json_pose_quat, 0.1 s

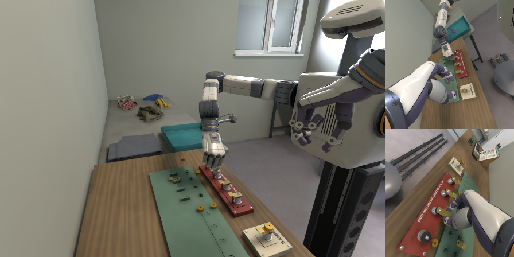R 455 -134 62, 15 -10 -98, 5 99 -10, 4, tips 15 32 124, 16 60 126, 6 44 68, -10 41 61, -21 40 55. L 379 179 293, 0 0 -100, -23 97 0, 25, tips 15 -27 124, 24 -67 125, 6 -67 125, -10 -40 66, -21 -39 59. Base. Camera 740 439 457, -32 -88 -35, -94 34 0
{"right": {"position": [0.455, -0.134, 0.062], "rotation": [0.074, 0.022, 0.996, -0.051], "gripper": 0.004, "thumb": [0.015, 0.032, 0.124], "index": [0.016, 0.060, 0.126], "middle": [0.006, 0.044, 0.068], "ring": [-0.010, 0.041, 0.061], "little": [-0.021, 0.040, 0.055]}, "left": {"position": [0.379, 0.179, 0.293], "rotation": [0.002, -0.114, 0.993, 0.002], "gripper": 0.025, "thumb": [0.015, -0.027, 0.124], "index": [0.024, -0.067, 0.125], "middle": [0.006, -0.067, 0.125], "ring": [-0.010, -0.040, 0.066], "little": [-0.021, -0.039, 0.059]}, "base": [0.000, 0.000, 0.000]}

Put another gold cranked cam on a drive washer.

{"right": {"position": [0.454, -0.132, 0.061], "rotation": [0.053, 0.026, 0.998, -0.032], "gripper": 0.000, "thumb": [0.015, 0.037, 0.123], "index": [0.017, 0.054, 0.125], "middle": [0.006, 0.044, 0.067], "ring": [-0.010, 0.040, 0.061]}, "left": {"position": [0.380, 0.180, 0.293], "rotation": [0.002, -0.114, 0.993, 0.001], "ring": [-0.010, -0.041, 0.065]}}
